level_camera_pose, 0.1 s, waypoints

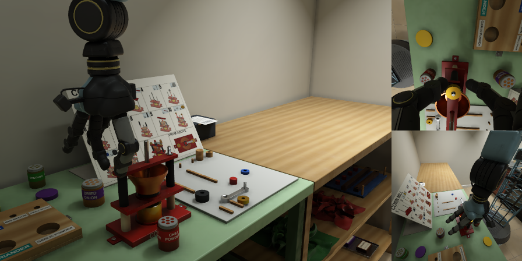R -170 259 665, 0 100 0, -72 0 69, 32, tips 0 -28 175, 30 123 159, 0 27 178, -30 125 157. Camera 431, 0 28 96, 100 1 0
R457565416500600500428500569032t500500500i500500500m500500500r500500500

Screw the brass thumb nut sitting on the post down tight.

R461565418500600500424500565031t500500501i500502498r500499501
